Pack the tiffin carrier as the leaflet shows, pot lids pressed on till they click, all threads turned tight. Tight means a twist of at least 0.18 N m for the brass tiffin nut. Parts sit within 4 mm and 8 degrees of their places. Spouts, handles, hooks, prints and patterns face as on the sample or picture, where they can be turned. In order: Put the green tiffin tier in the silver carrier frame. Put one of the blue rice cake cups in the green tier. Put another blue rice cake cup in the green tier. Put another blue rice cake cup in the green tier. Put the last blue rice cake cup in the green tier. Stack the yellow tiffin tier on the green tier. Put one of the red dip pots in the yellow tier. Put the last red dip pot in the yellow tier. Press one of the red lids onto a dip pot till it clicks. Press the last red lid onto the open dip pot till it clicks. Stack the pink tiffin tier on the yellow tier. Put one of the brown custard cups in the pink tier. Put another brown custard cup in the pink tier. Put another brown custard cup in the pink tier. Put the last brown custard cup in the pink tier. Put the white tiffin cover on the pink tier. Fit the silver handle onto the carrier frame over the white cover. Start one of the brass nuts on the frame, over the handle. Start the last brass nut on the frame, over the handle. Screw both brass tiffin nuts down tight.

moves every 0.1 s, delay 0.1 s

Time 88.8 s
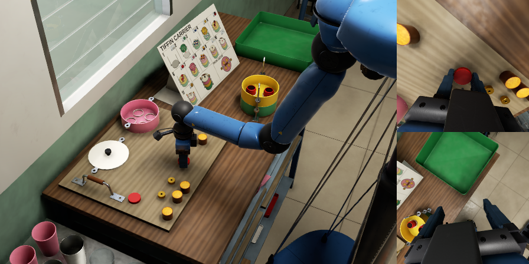C543 R630750674487591540595500530094e658744589 L490812543500600500497500400042e559747503

L529485540500503500500
L530487541500503500500
L530488542500502499500
L530489542501502499500
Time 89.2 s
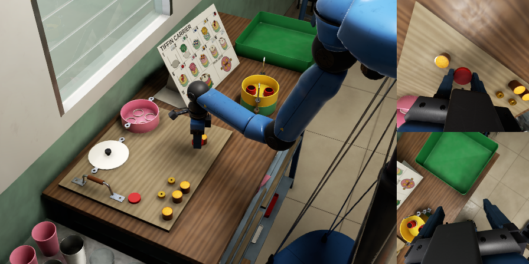C543 R631750674487591540595500530094e658744589 L503805560499600499493499400042e563747507

L530489541501503500500
L530488541500503500500
L531488542500503499500
L531489542501503499500
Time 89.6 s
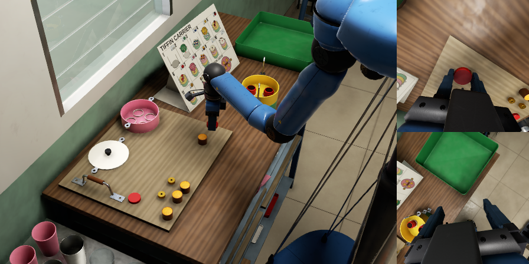C543 R630750674487591540595500530094e658744589 L517800578499600500489499401042e565746514

L530489542501502500500
L530488541500502500500
L530488541500503500500
L530489541500503499500
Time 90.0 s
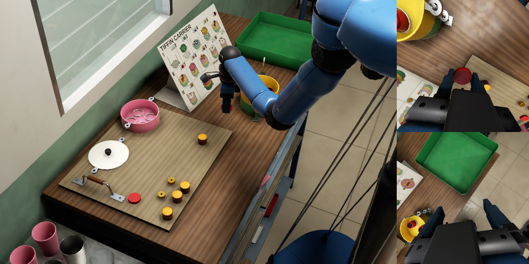C543 R631750674487591540595500530094e658744589 L530795594499600500486500401042e566742525

L530489542501503499500
L530491542501503500500
L530494542500502500500
L529500540500502500500
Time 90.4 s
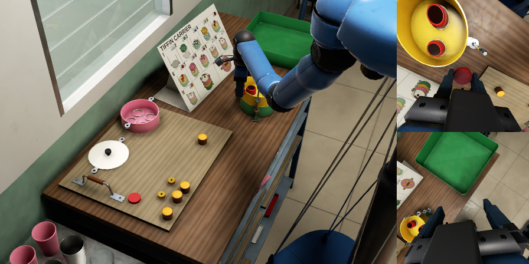C543 R631750674487591540595500530094e658744589 L543790613500600500482500402042e568735539

L526507536501502500500
L517510522
L507509509
L501508502
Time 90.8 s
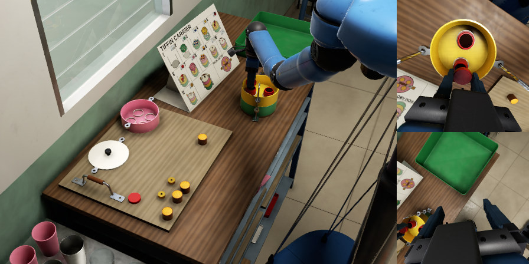C543 R631750674487591540595500530094e658744589 L556792630500600500479500402042e571725552

L500505501
L500503500
L500502501
hold
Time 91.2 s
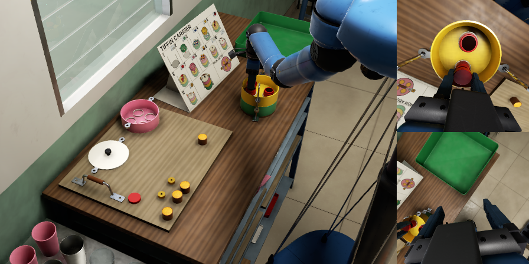C543 R630750674487591540595500530094e658744589 L557795631500600500479500402042e572724553

hold
hold
hold
hold
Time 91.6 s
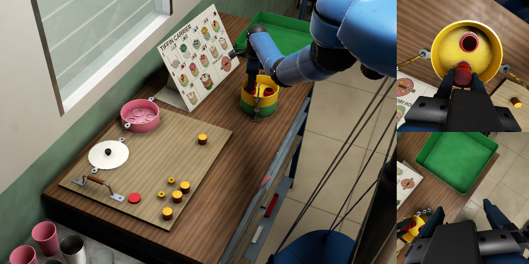C543 R631750674487591540595500530094e658744589 L557795631500600500479500402042e571724553

hold
L500504500
L501508500
L500509500
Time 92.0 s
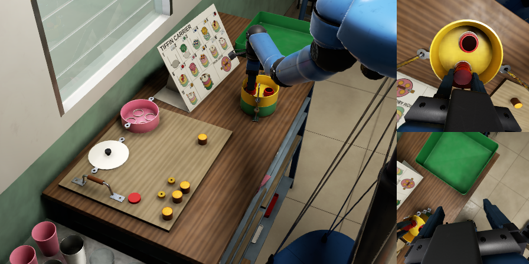C543 R631750674487591540595500530094e658744589 L557796631500600500479500402042e571724553

L500509500
L500509500
L500510500
L500510500
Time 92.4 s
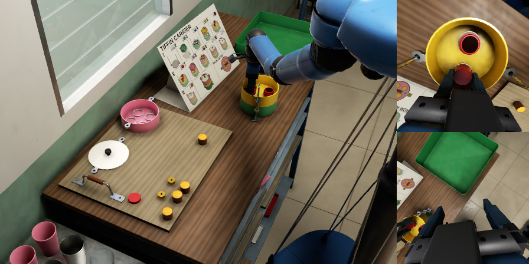C543 R631750674487591540595500530094e658744589 L557800631500600500479500402042e571723554

L500514499
hold
hold
hold
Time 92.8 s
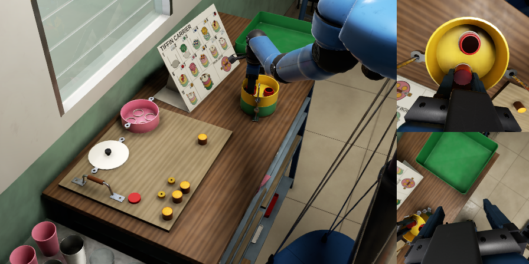C543 R631749673487591541595500530094e658744589 L557800631499600501479501402042e571721555

L500509499
L500506499
L500503499
L500500500499501499510
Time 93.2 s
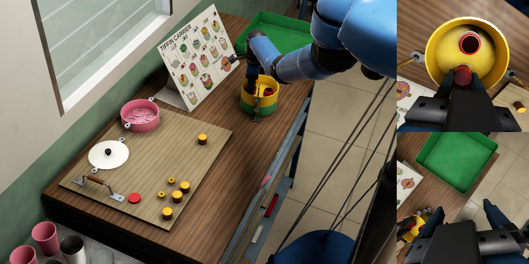C543 R631750674487591540595500530094e658744589 L557801631500600500479500402042e571722555

L500499500499501500508
L500499500500500500500
L501499499
hold
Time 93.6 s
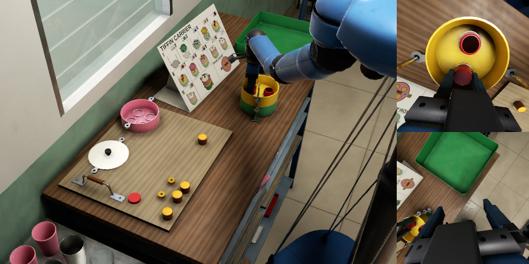C543 R631750674487591540595500530094e658744589 L557800631500600500478500402044e571722555

hold
hold
hold
L500493500
L500484499
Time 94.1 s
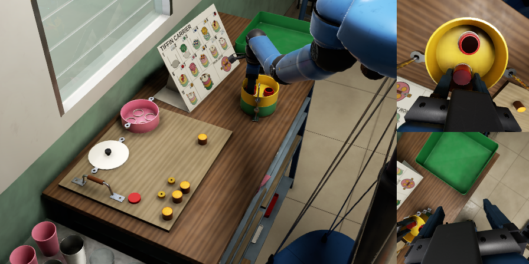C543 R631750674487591540595500530094e658744589 L557800631500600500478500402050e571722554

L497480496
L493481492
L488486485500499500500
L483492479
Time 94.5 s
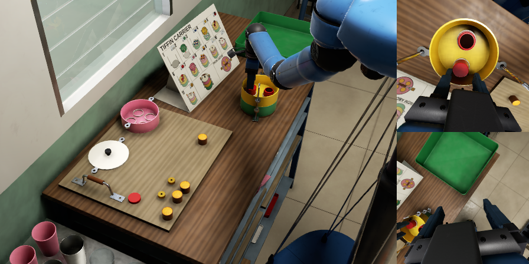C543 R631750674487591540595500530094e658744589 L556793629500600500478500402050e571726551

L475497470500498500500
L469499463500496500506
L467501459499495500500
L467502459499496500500
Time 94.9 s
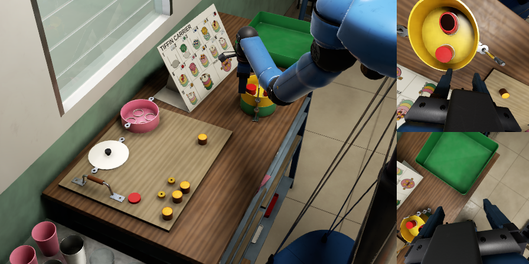C543 R631750674487591540595500530094e658744589 L545790617500600501482501402050e568734540

L467503459500496500500
L467504459500495500500
L467504460499495500500
L466505460499496500500
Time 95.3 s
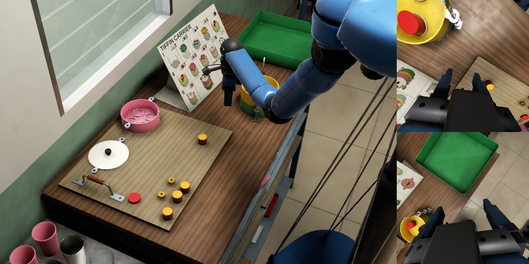C543 R631750674487591540595500530094e658744589 L530791598500600501489501401050e565741527

L466506459500496500500
L467506459500496501500
L467506460499496501500
L467506460499496500500
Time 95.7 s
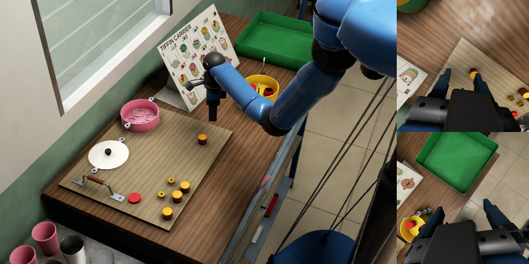C543 R630750674487591540595500530094e658744589 L514794580500600501496501400056e562744517

L467506459500495500500
L467506460500495500500
L467506460500496501500
L466507460499496501500
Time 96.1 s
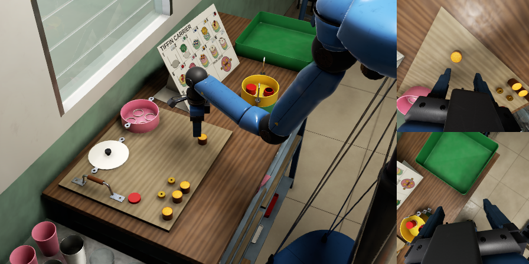C543 R631750674487591540595500530094e658744589 L499796563501600500503500400056e559745510

L467507459499496500500
L467506460500496500500
L467506460500495501500
L467507460499495501500
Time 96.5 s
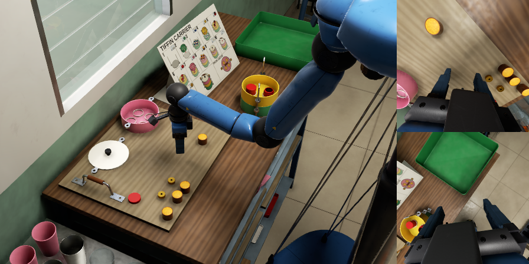C543 R631750674487591540595500530094e658744589 L486799547501600500508500400056e553745506

L467507460499496500500
L467506460500496500500
L466506459500496501500
L467506459500496501500
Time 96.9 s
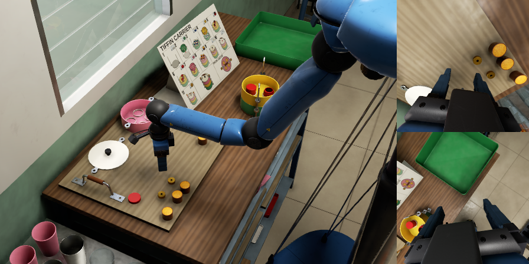C543 R631750674487591540595500530094e658744589 L469803527501600500516500401056e544742502

L468506461500496500500
L470507463499496500500
L475509470499497501500
L482510479
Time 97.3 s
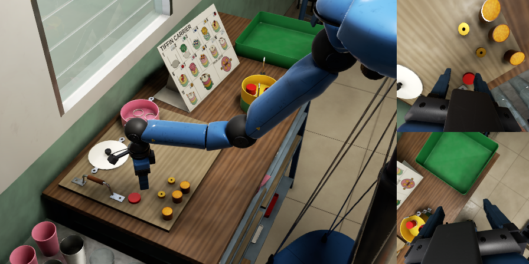C543 R631750674487591540595500530094e658744589 L455805512501600500521500402056e531735497

L489511487
L495511494
L498507498
L500503499
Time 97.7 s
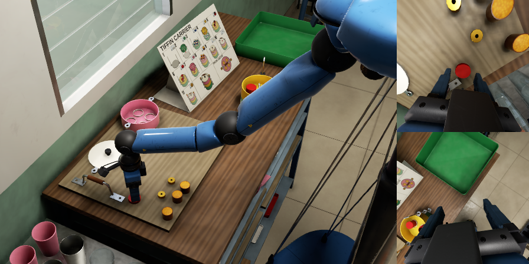C543 R630750674487591540595500530094e658744589 L448811503500600500523500403056e524730495

hold
L500500500
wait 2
L500506500
L500512500
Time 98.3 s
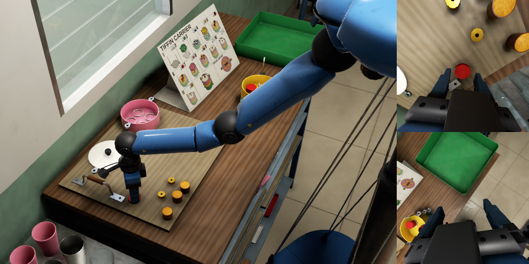C543 R631750674487591540595500530094e658744589 L448812503500600500523500403056e524729495

L500513500
L500512499500499500479
L500507499
L500502500
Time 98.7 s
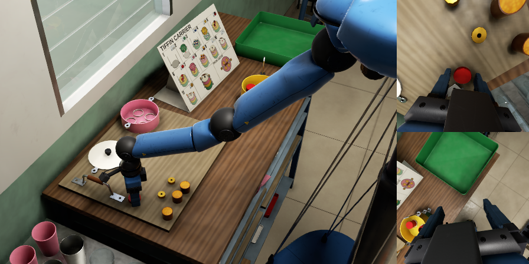C543 R631750674487591540595500530094e658744589 L448817503500600500524500403056e521727495

hold
hold
L500500500
hold
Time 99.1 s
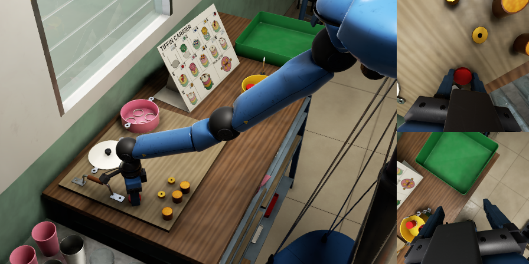C543 R631750674487591540595500530094e658744589 L448818503500600500524500403042e521726495

hold
L500500500500500500490
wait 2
L500492500
L502484503
L511481516500501500500
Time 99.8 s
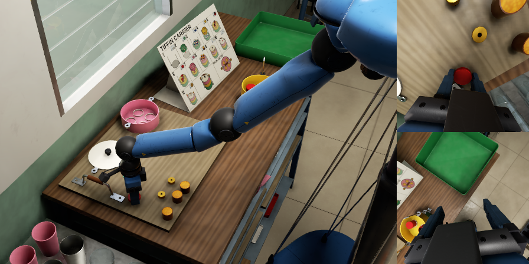C543 R630750674487591540595500530094e658744589 L448815503500600500524500403042e522727495

L521481530500502499500
L527483539500503499500
L529486542500504500500
L529489544500504500500
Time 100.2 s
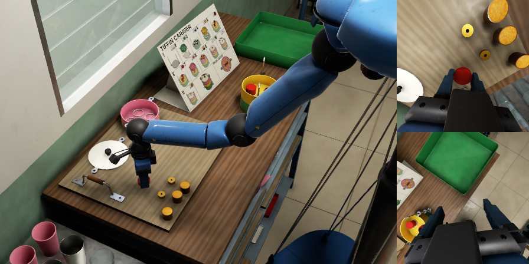C543 R631750674487591540595500530094e658744589 L457807516500600500520500402042e533736499

L529490544501504499500
L529491543501504499500
L529491543500504500500
L529491543500504500500
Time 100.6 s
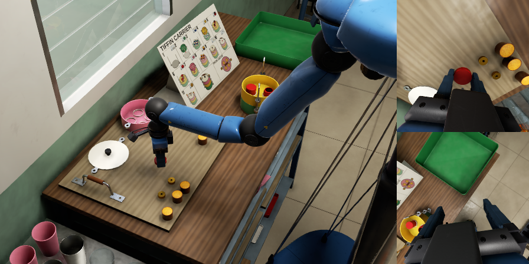C543 R630750674487591540595500530094e658744589 L471803535500600500514500401042e544741504

L529491543500504499500
L529490543501504499500
L529491543501504500500
L529491542500504500500
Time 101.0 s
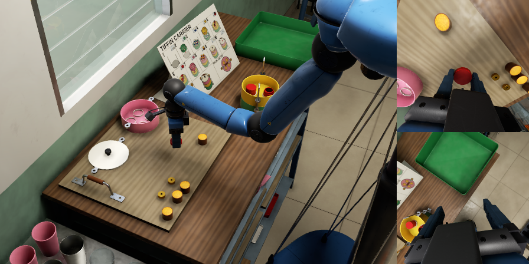C543 R631750674487591540595500530094e658744589 L484798554500600500508500400042e550743510

L528490543500504499500
L528490543500503499500
L529491542500503500500
L530490542501504500500
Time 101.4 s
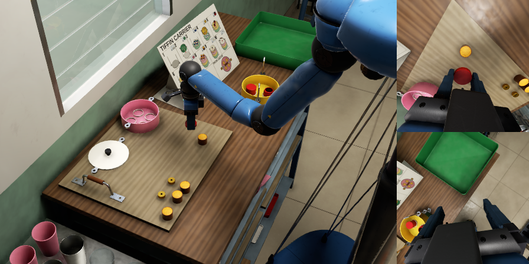C543 R630750674487591540595500530094e658744589 L497794573500600499503499400042e554742517

L530490542501504500500
L532491541500504500500
L533491540500504499500
L534492539501504499500
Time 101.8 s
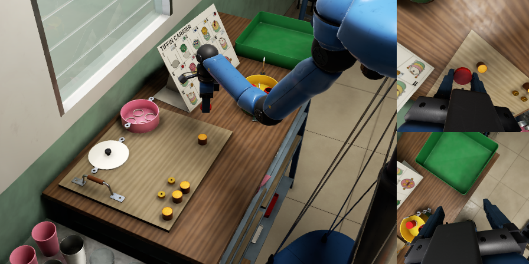C543 R631750674487591540595500530094e658744589 L512790592500600499496499400042e557739525

L535492538501504500500
L537493535500504500500
L539494534500504500500
L541494531500504500500
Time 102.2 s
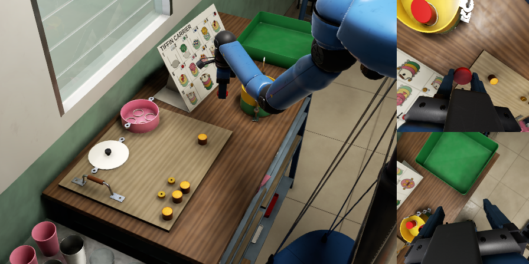C543 R630750674487591540595500530094e658744589 L526787606500600500491500400042e561736535

L544495528500504499500
L547497524501504499500
L548499519501504500500
L549501516500504500500
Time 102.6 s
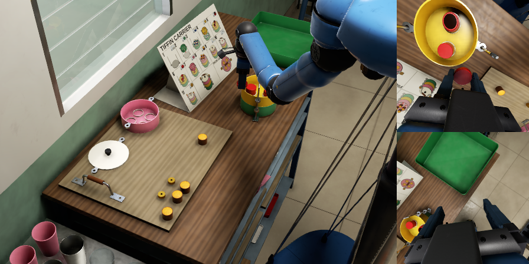C543 R631750674487591540595500530094e658744589 L548785619500600500484500401042e568733542

L549505515500504500500
L546512513
L540518511500502499500
L525517507
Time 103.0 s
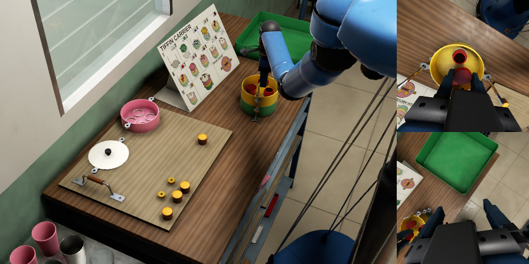C543 R631750674487591540595500530094e658744589 L567788625499600500480499402042e577731546

L509512503
L502508500
L501505500
L501503500
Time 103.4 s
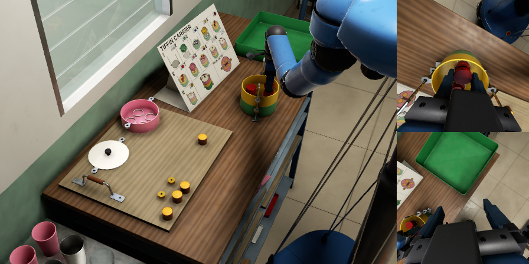C543 R631750674487591540595500530094e658744589 L574794627500600500478500402042e579730547

L501501500
hold
L500501500
hold
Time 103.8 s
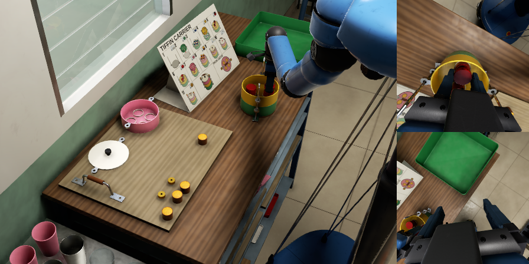C543 R631750674487591540595500530094e658744589 L575795627500600500478500402042e580730547

hold
hold
hold
L500503500
L500507500
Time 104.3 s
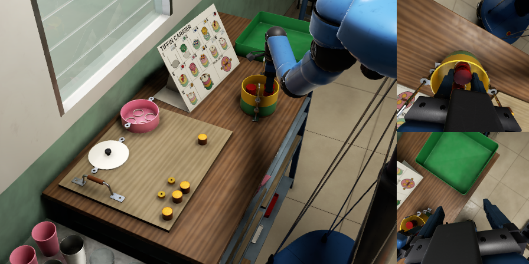C543 R631750674487591540595500530094e658744589 L574795627500600500478500402042e580730547

L500510500
L500510499
L500510499
L500510500
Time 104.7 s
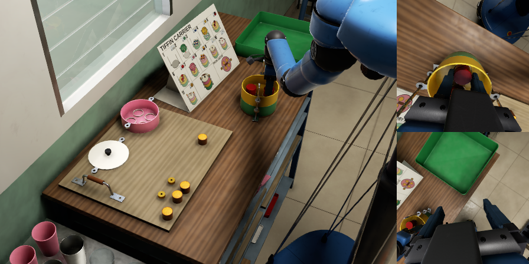C543 R631750674487591540595500530094e658744589 L574799627500600500478500402042e579730548

L500511500
L500514500
L500515499500500500500
hold
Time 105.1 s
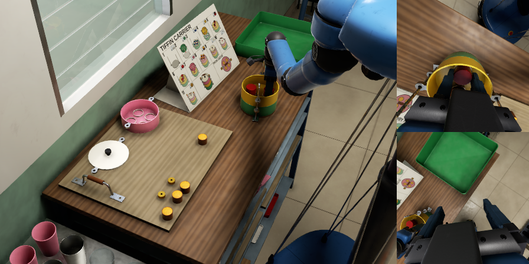C543 R631749673487590541595500530094e658744589 L574800627500600501479501402042e579729549

hold
hold
L500509500
L500506500
L500503500
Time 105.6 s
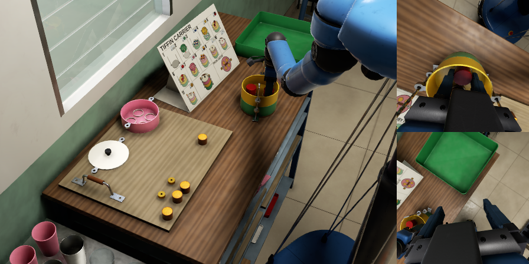C543 R631749674487591540595500530094e658744589 L574801627500600501479500402042e580729548

L500501500500500500510
L500500500500500500509
hold
hold
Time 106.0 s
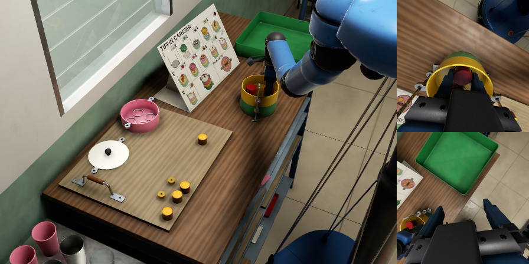C543 R631750674487591540595500530094e658744589 L574801627500600500479500402042e580730548

hold
hold
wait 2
L500491500
L497482499
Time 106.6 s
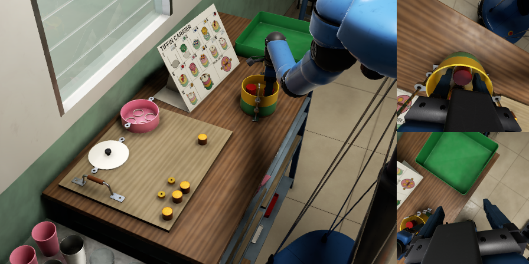C543 R631750674487591540595500530094e658744589 L574801627500600500479500402051e580730548

L483477494500496499500
L468475489499492498500
L457477486499488497500
L452481485500484497471
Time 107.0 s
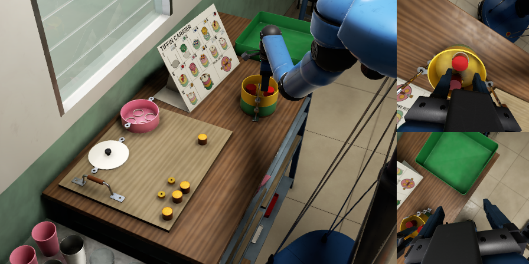C543 R631750674487591540595500530094e658744589 L567791624501600500485500401051e576732545

L451484485500482497500
L451484485500482496500
L451484485500482497500
L451485485500482497500
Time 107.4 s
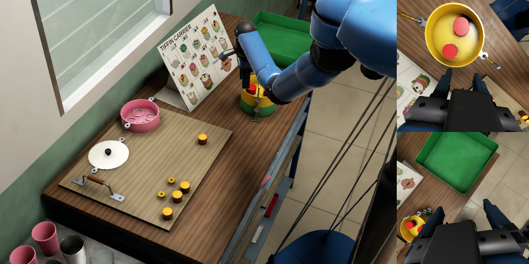C543 R630750674487591540595500530094e658744589 L548784619506600501507501400051e566733542

L451485485501483497500
L451485485501483497500
L450485485501482497500
L450485485501482497500
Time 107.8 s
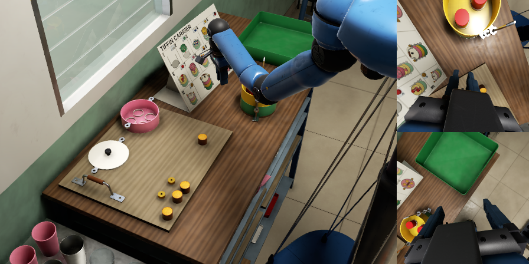C543 R631750674487591540595500530094e658744589 L523776612511599505537500407022e555730540

L451485486502482497500
L451485486502482497500
L450485486502482498500
L450485486502482498500
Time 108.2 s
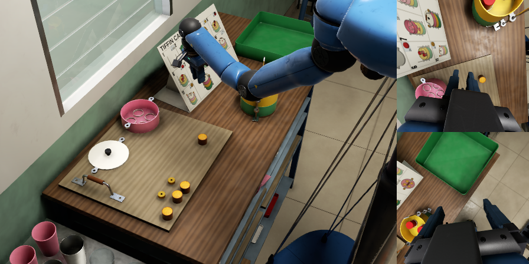C543 R631750674487591540595500530094e658744589 L501770606514598511562500421022e543725538

L450486485503483498500
L449487485503483498500
L450489486503482498500
L453492487503484499500
